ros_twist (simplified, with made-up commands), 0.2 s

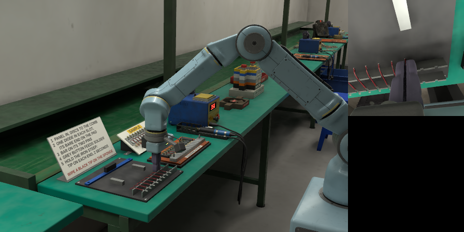R 595 207 26, 0 -1 -100, 0 -100 1, 1. Base. Camera -7 1282 546, 43 -86 -28, -89 -45 1

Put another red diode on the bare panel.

twist: {linear: {x: 0.000, y: 0.000, z: 0.035}, angular: {x: 0.00, y: 0.00, z: 0.00}}
gripper: {position: 0.000}
cmd_vel: {linear: {x: 0.000, y: 0.000}, angular: {z: 0.00}}
